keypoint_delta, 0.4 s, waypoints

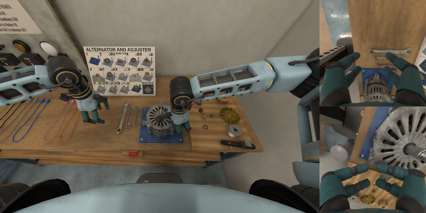R 78 457 229, 8 100 4, -42 0 91, 12, tips 19 -14 109, 19 14 109, -19 13 109, -19 -13 109. L -258 414 253, 0 100 1, 1 -1 100, 55, tips 19 35 132, 19 -36 131, -19 -35 131, -19 35 131. Base. Head 0 54. Camera 578, 0 81 58, 100 0 0

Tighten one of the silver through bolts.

R500509498500500500501500501t500500500i500500500m500500500r500501500 L500500501501500494501500503t500501500i500500500m500500500r500500500 B500499500 E500500
